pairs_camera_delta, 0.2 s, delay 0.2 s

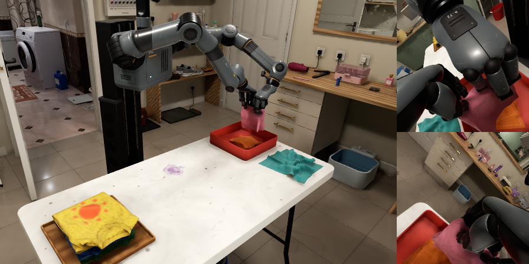R 248 -133 1556, 6 92 39, 72 -31 62, 0, tips 17 42 121, 25 59 124, 6 59 124, -14 43 56. L 305 -110 1507, -3 88 48, 72 -31 62, 0, tips 16 -42 122, 24 -58 125, 6 -57 124, -14 -43 56. Base. Camera 735, 4 -90 -43

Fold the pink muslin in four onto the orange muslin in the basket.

R: position x=+3 y=+14 z=+12 rotation rx=+2.5 ry=+0.9 rz=-2.2 grip=-1 thumb thumb_x=+2 thumb_y=+13 thumb_z=-5 index index_x=-1 index_y=-7 index_z=-2 middle middle_x=+0 middle_y=-8 middle_z=-4 ring ring_x=+0 ring_y=+0 ring_z=+0 | L: position x=+3 y=+13 z=+11 rotation rx=+2.5 ry=+1.3 rz=-2.1 thumb thumb_x=+3 thumb_y=-15 thumb_z=-6 index index_x=-1 index_y=+12 index_z=-4 middle middle_x=+0 middle_y=+8 middle_z=-4 ring ring_x=+0 ring_y=+0 ring_z=+0 | base forward=+0 left=+0 turn_left=+0.0
